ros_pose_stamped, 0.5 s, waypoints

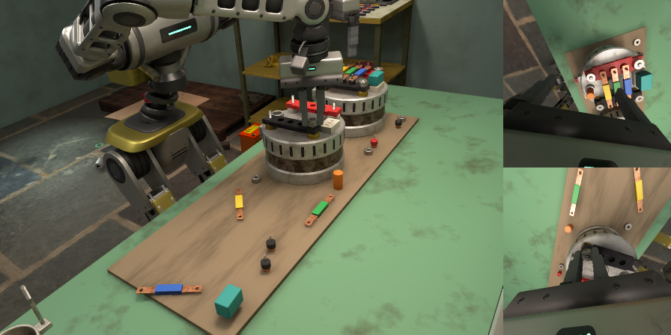R 505 -55 993, 1 0 -100, -84 -54 -1, 18. L 390 270 1032, 0 0 -100, 88 -48 0, 110. Base. Camera 890 -689 1338, -56 64 -52, 79 61 -10
right_pose: {position: {x: 0.5053, y: -0.0550, z: 0.9926}, orientation: {x: -0.878, y: 0.478, z: -0.002, w: 0.003}}
right_gripper: {position: 0.0180}
left_pose: {position: {x: 0.3900, y: 0.2700, z: 1.0322}, orientation: {x: 0.861, y: 0.508, z: 0.000, w: 0.001}}
left_gripper: {position: 0.1100}
base: {forward: 0.0000, left: 0.0000, turn_left: 0.000}

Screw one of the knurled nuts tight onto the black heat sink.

right_pose: {position: {x: 0.5046, y: -0.0551, z: 0.9905}, orientation: {x: -0.511, y: 0.859, z: -0.001, w: 0.004}}
right_gripper: {position: 0.0121}
left_pose: {position: {x: 0.3902, y: 0.2700, z: 1.0320}, orientation: {x: 0.861, y: 0.508, z: 0.000, w: 0.001}}
